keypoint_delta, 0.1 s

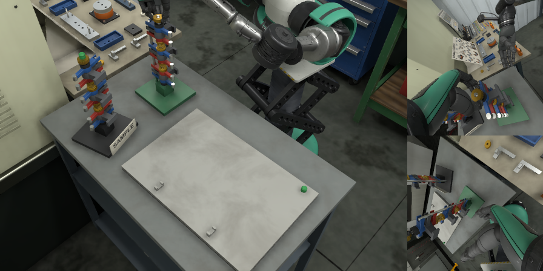R -140 832 1262, 51 17 -84, -42 90 -8, 96, tips 15 -12 123, 21 106 124, 4 106 125, -13 107 122, -28 104 102. L -149 738 1086, 0 100 -1, 80 0 -61, 26, tips 15 -26 124, 24 -66 126, 6 -67 125, -10 -43 56, -22 -42 51. Base. Camera 1079, -1 77 63, 100 1 0

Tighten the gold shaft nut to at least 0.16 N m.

R500500500t500500500r500500500l500500500 L499501498477500502521499501t501481494i498512497m500508497r500500500l500500500 B500500500
